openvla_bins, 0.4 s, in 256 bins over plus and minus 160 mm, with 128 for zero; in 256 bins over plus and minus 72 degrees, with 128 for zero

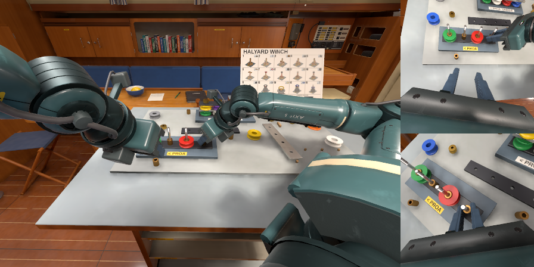R 12 21 550, -43 45 78, 68 -40 61, 16. L -110 37 363, 14 36 92, 97 13 -20, 38. Base. Head -40 33. Camera 368, 0 -83 -55

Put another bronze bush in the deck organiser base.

128 126 127 127 128 128 75 128 128 128 128 128 128 87 128 128 128 128 128
